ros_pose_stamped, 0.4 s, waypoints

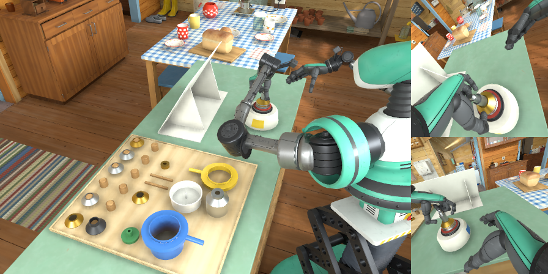R 612 -72 139, -28 71 -65, 92 39 4, 96, tips 15 -12 123, 21 106 124, 4 106 125, -13 107 122, -28 104 102. L 597 114 128, -8 -6 -99, -99 15 7, 35, tips 15 -12 111, 15 -82 113, 6 -43 73, -10 -40 66, -21 -39 60. Base. Camera -422 748 858, 73 -27 -63, -35 -94 0
right_pose: {position: {x: 0.6117, y: -0.0716, z: 0.1388}, orientation: {x: -0.495, y: -0.762, z: -0.244, w: 0.339}}
right_gripper: {position: 0.0960}
right_thumb: {thumb_x: 0.0150, thumb_y: -0.0120, thumb_z: 0.1231}
right_index: {index_x: 0.0211, index_y: 0.1057, index_z: 0.1242}
right_middle: {middle_x: 0.0040, middle_y: 0.1062, middle_z: 0.1253}
right_ring: {ring_x: -0.0125, ring_y: 0.1067, ring_z: 0.1216}
right_little: {little_x: -0.0281, little_y: 0.1044, little_z: 0.1022}
left_pose: {position: {x: 0.5969, y: 0.1141, z: 0.1285}, orientation: {x: 0.651, y: -0.757, z: -0.004, w: 0.052}}
left_gripper: {position: 0.0354}
left_thumb: {thumb_x: 0.0147, thumb_y: -0.0119, thumb_z: 0.1113}
left_index: {index_x: 0.0148, index_y: -0.0817, index_z: 0.1127}
left_middle: {middle_x: 0.0063, middle_y: -0.0429, middle_z: 0.0734}
left_ring: {ring_x: -0.0103, ring_y: -0.0400, ring_z: 0.0659}
left_little: {little_x: -0.0210, little_y: -0.0392, little_z: 0.0595}
base: {forward: 0.0000, left: 0.0000, turn_left: 0.000}

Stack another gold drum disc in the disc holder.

right_pose: {position: {x: 0.6119, y: -0.0720, z: 0.1388}, orientation: {x: -0.495, y: -0.762, z: -0.244, w: 0.339}}
right_thumb: {thumb_x: 0.0149, thumb_y: -0.0119, thumb_z: 0.1231}
left_pose: {position: {x: 0.5939, y: 0.1155, z: 0.1770}, orientation: {x: 0.650, y: -0.758, z: -0.007, w: 0.053}}
left_gripper: {position: 0.0351}
left_thumb: {thumb_x: 0.0146, thumb_y: -0.0119, thumb_z: 0.1113}
left_index: {index_x: 0.0148, index_y: -0.0816, index_z: 0.1128}
left_middle: {middle_x: 0.0065, middle_y: -0.0428, middle_z: 0.0772}
left_ring: {ring_x: -0.0103, ring_y: -0.0399, ring_z: 0.0659}
left_little: {little_x: -0.0214, little_y: -0.0393, little_z: 0.0590}
